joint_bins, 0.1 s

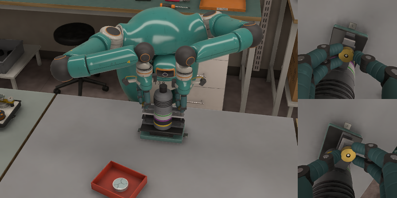R joints 94 68 -54 124 109 -101 -99, 353 -170 146, -7 0 -100, -100 2 7, 14, tips 0 -17 144, 12 14 145, -12 15 146. L joints 118 33 -79 88 -68 90 67, 419 -42 146, -8 0 -100, 97 -22 -8, 13, tips 0 16 144, 12 -14 146, -12 -14 145. Torso joints 461. Base. Camera 1516 -469 1051, -78 21 -59, 27 96 -2

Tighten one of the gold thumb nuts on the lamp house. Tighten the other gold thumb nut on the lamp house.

128 129 127 129 128 130 142 0 128 128 128 128 128 128 128 128 128 127 127 129 128 127 130 115 0 128 128 128 128 129 127 128 129 127 128 128 128 128
